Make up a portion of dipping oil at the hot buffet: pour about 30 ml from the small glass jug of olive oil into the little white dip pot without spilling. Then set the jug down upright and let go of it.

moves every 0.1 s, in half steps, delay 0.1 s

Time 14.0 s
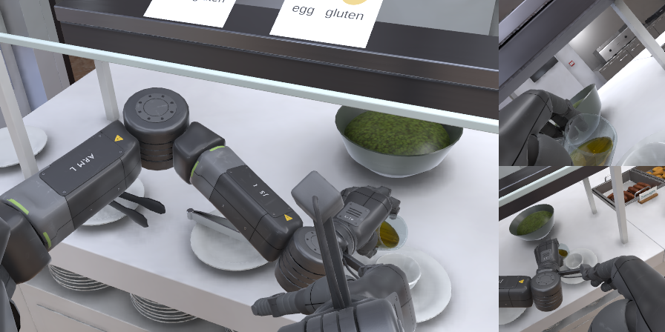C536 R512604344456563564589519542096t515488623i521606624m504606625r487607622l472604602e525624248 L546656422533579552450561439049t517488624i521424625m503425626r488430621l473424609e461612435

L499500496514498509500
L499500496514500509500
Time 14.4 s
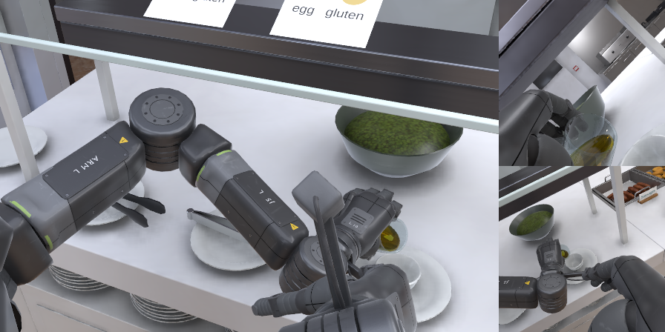C536 R512603344456563564589519542096t515488623i521606624m504606625r487607622l472604602e525624248 L546657422528575559446564445049t517488624i521424625m503425626r488430621l473424609e464611432

L500498494515500508500
L499496496511500506500
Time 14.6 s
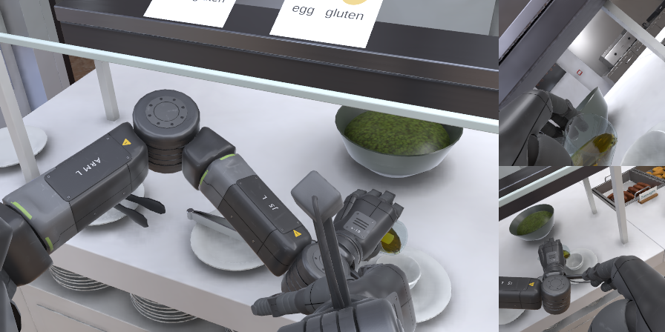C536 R512604344456563564589519542096t515488623i521606624m504606625r487607622l472604602e525624248 L546657422526573564444565448049t517488624i521424625m503425626r488431621l473424609e465611431

L499498496510500505500
L499496499507500505500
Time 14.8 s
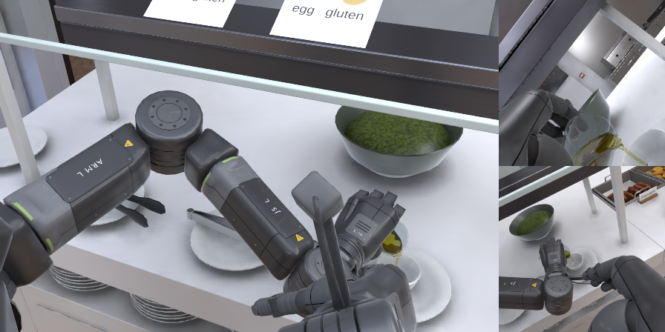C536 R512604344456563564589519542096t515488623i521606624m504606625r487607622l472604602e525624248 L546657422525571566443566451049t517488624i521424625m503425626r488431621l473424609e466611430

L499496499507500505500
L499496499506500503500
